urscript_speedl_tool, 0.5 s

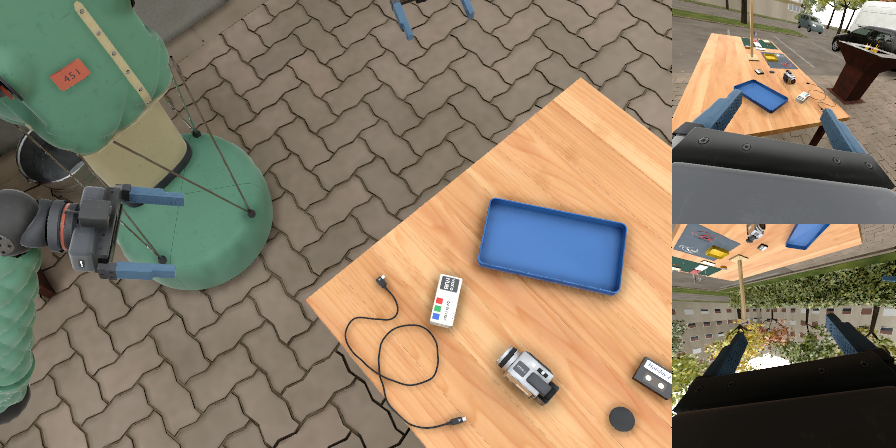R -313 741 315, 95 31 1, -8 21 97, 110. L 91 916 800, 29 16 -94, -96 5 -29, 110. Camera 1186, -10 91 39, 99 11 0

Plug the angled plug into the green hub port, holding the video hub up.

speedl(in_tool([0.140, 0.053, 0.195, -0.27, 0.13, -0.05]), a=5) # right
rq_move(44) # right
speedl(in_tool([-0.058, 0.067, 0.239, -0.22, -0.30, 0.11]), a=5) # left
rq_move(23) # left
